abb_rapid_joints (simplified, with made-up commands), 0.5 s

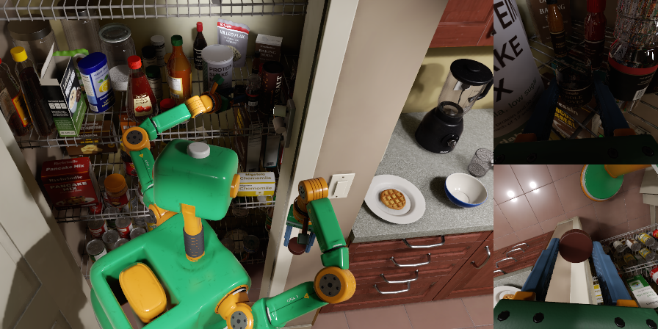R joints 131 28 -87 92 -51 109 -145, 303 -92 1266, -1 1 -100, -59 81 1, 45. L joints -6 108 14 90 -106 31 36, 513 447 1313, 92 22 -32, 24 -97 2, 43. Torso joints 925. Camera -189 -448 2213, 43 51 -74, 80 -60 5
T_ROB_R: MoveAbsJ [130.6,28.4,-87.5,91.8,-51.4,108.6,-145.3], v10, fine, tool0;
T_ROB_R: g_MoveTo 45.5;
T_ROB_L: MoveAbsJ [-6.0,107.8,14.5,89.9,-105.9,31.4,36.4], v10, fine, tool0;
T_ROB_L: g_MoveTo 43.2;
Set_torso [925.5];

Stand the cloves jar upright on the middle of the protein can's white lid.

T_ROB_R: MoveAbsJ [130.7,28.4,-87.5,91.8,-51.3,108.6,-145.3], v10, fine, tool0;
T_ROB_R: g_MoveTo 35.5;
T_ROB_L: MoveAbsJ [11.5,100.6,9.9,96.2,-106.6,43.5,30.7], v150, fine, tool0;
T_ROB_L: g_MoveTo 33.6;
